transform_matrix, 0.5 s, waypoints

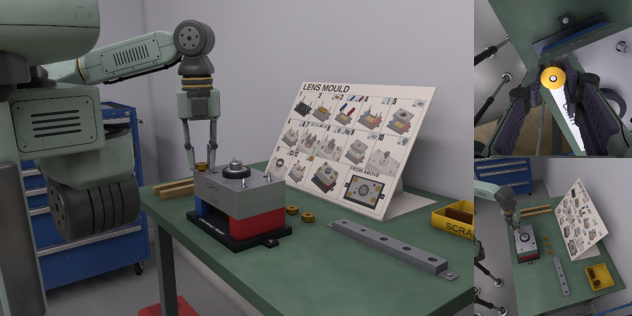R 477 98 984, 0 1 -100, 90 -44 -1, 26. Base. Camera 76 -605 1188, 56 79 -24, 81 -58 -4
matrix: 0.445 0.896 -0.004 0.477 0.896 -0.445 0.007 0.098 0.004 -0.006 -1.000 0.984; gripper: 0.026
base: 0.000 0.000 0.000

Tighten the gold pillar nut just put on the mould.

matrix: 0.996 -0.085 -0.001 0.478 -0.085 -0.996 0.001 0.098 -0.001 -0.001 -1.000 0.983; gripper: 0.021
